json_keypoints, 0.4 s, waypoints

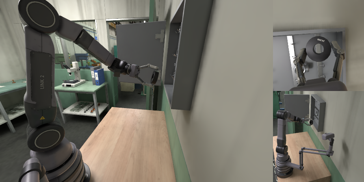R 368 -168 512, 29 -94 -16, -28 8 -96, 58. Camera 42 -431 606, 63 69 -35, 74 -67 0
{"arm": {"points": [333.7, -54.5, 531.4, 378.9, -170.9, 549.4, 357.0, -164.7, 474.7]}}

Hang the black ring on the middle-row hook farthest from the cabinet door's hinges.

{"arm": {"points": [371.4, -88.0, 589.2, 395.0, -205.4, 624.1, 393.7, -206.1, 555.8]}}
